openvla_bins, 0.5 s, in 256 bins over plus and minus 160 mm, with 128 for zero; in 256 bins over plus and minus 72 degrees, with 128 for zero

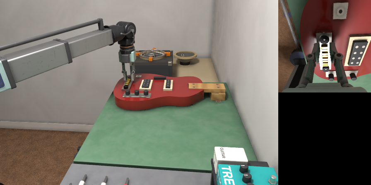R -48 -73 1179, 5 90 44, 99 2 -16, 23. Base. Camera 526, -5 -90 -44

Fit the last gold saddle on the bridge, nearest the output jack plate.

128 128 128 128 128 128 0 128 128 128
